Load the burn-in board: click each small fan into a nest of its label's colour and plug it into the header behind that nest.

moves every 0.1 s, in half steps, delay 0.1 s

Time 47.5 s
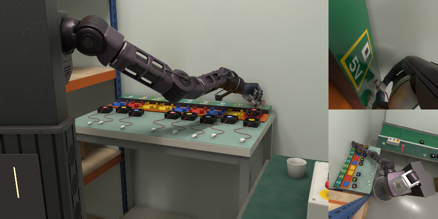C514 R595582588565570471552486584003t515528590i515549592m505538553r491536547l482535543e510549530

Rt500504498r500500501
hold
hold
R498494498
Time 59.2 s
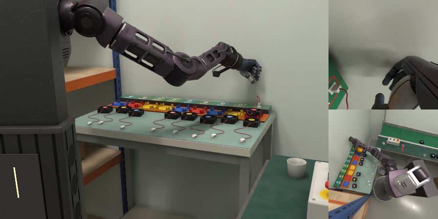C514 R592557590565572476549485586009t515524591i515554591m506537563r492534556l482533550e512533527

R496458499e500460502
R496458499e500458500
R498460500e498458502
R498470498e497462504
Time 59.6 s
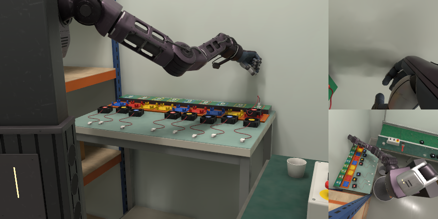C514 R592549590565572476549485586009t515524591i515554591m506537563r492534556l482533550e512525527

Re498478502
hold
hold
hold
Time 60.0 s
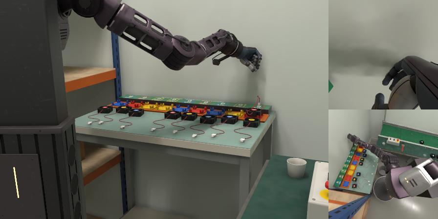C514 R592548589565572476549485586009t515524591i515554591m506537563r492534556l482533550e512522527

hold
R497496495503498507500
R496496489505498515500
R495498476507496524500
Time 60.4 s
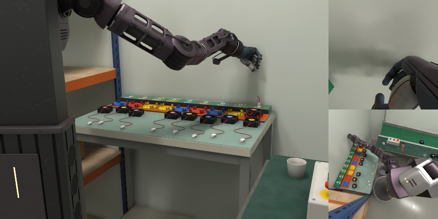C514 R591547589561576478549486586009t515524591i515554591m506537563r492534556l482533550e512522525

R490502467510494533500
R488506457511494537500
R486510448513494537500
R482518437513494537500
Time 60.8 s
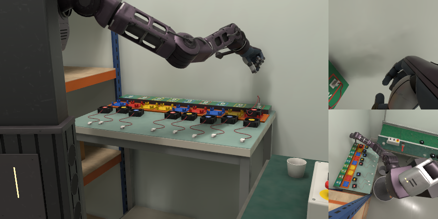C514 R589550581542589486548491587009t515524591i515554591m506537563r492534556l482533550e515520518

R478522426511492537500
R474530415511492537500
R470538406511494537500
R469544402510496533500
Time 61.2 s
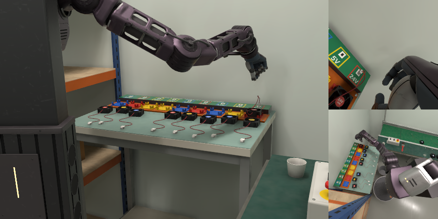C514 R584556565519598495545496589009t515524591i515554591m506537563r492534556l482533550e514522505

R468548404507496528500
R470552408506496522500
R473550421503498515500
R479542441502498511500
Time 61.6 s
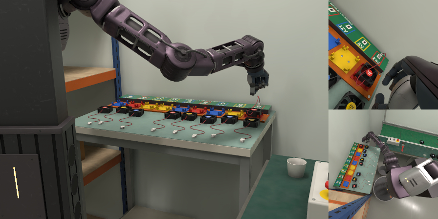C514 R578566546503600500543499590009t515524591i515554591m506537563r492534556l482533550e509527495

R484532460
R490518480
hold
R498500502
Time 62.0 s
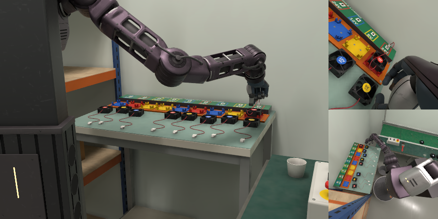C514 R576570541500600501542499591009t515524591i515554591m506537563r492534556l482533550e507529492

hold
hold
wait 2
R497498504
hold
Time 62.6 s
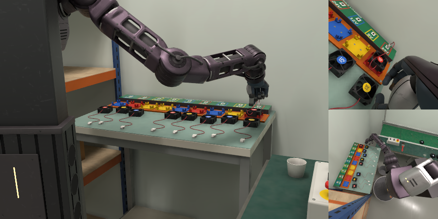C514 R576571541500600500542500591009t515524591i515554591m506537563r492534556l482533550e507529492

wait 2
Rt500500501i500501502
Rt500494507i499508509m499500510
Rt500482513i500521513m498508527
Rt500471512i503528510m499533539
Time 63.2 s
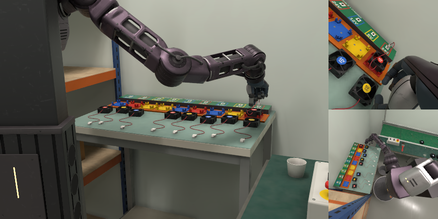C514 R576570541500600500542500591021t515517598i514564601m505537575r492534556l482533550e507529492

Rt499472505i505524503m500550530
Rt498483499i505513499m502539514
Rt498493498i503505499m502524502
Rt499497499
